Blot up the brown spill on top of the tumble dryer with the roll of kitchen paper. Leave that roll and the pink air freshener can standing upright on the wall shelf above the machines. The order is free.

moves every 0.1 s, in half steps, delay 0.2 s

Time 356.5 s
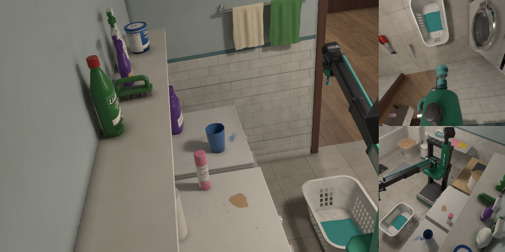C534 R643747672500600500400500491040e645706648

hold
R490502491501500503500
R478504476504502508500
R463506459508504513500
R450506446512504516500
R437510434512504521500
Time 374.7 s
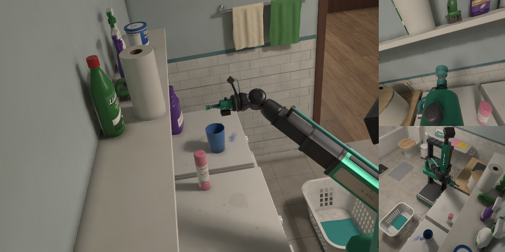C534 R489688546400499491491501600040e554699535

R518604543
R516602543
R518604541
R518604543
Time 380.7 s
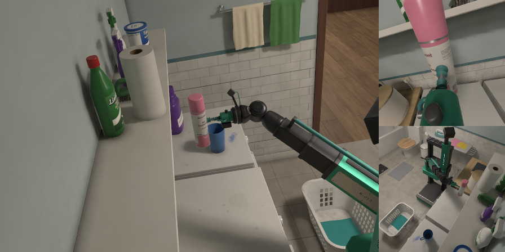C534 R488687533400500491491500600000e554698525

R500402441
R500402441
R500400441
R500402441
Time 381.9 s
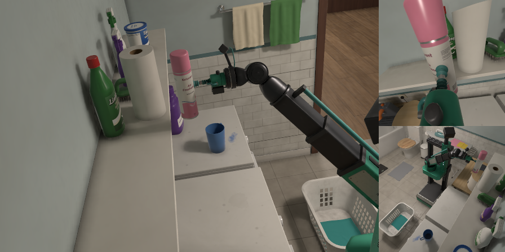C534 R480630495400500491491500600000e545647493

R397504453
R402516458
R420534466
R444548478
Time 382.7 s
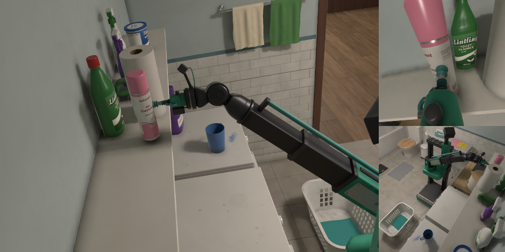C534 R452639481400500491491500600000e520654481

hold
hold
hold
R499504502500500500530
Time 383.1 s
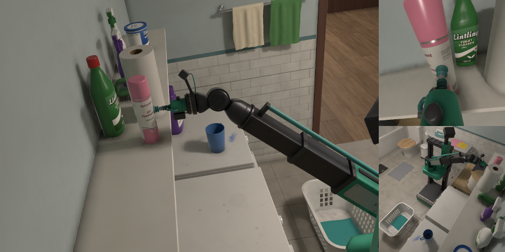C534 R452641481400500491491500600000e520656481

hold
hold
hold
R500500500
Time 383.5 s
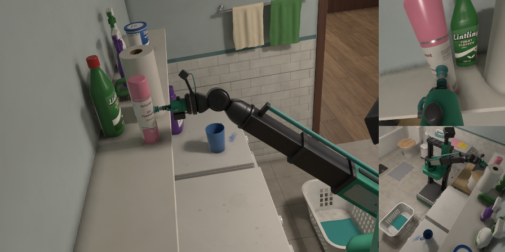C534 R452642481400500491491500600040e520657481

hold
R506498500
R521500500
R541500503
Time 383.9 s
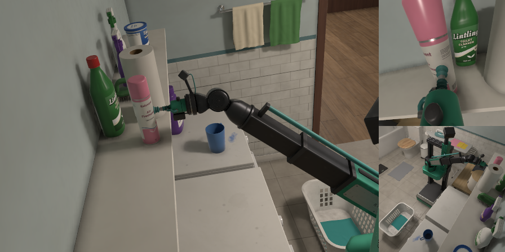C534 R452642481400500491491500600040e520657481

R559500506
R573498507
R586498506
R590500508
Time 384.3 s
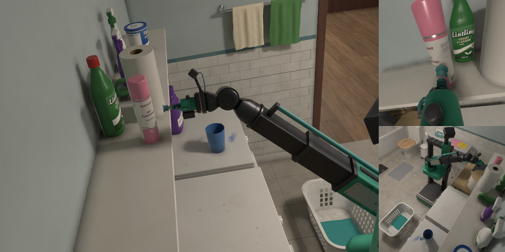C534 R463642482400500491491500600040e530657482

R584500508
R567500507
R553500504
R533500502
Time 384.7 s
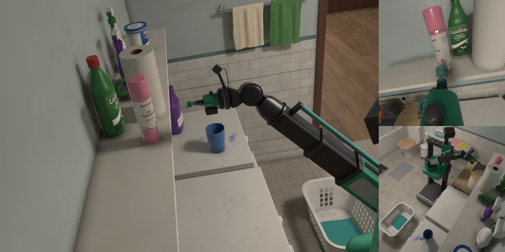C534 R480642484400500491491500600040e546659483

R515500500
hold
hold
hold
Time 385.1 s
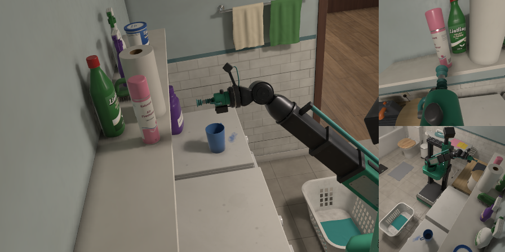C534 R485642484400500491491500600040e550659483

hold
hold
hold
hold
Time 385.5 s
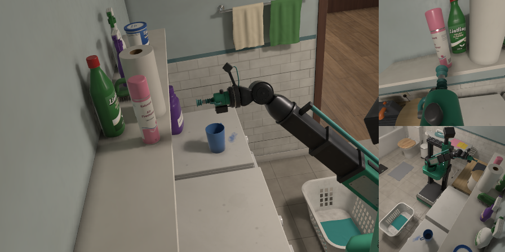C534 R484642484400500491491500600040e550659483

hold
hold
hold
hold
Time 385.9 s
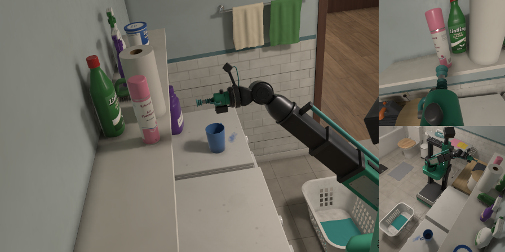C534 R484642484400500491491500600040e550659483

hold
hold
hold
hold
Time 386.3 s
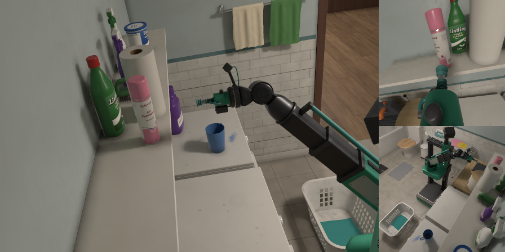C534 R484642484400500491491500600040e550659483

done
